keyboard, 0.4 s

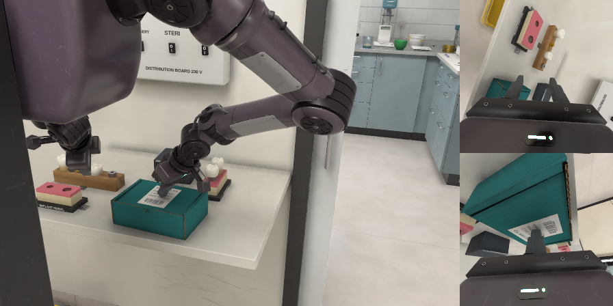R -164 498 970, -44 81 37, -64 0 -77, 0. L -348 405 956, -13 67 73, -12 -74 66, 54. Base. Camera 582, 1 37 93, 100 -2 0

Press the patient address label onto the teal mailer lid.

R> a11 r5 s27 L> a6 r2 w2 q1 z26
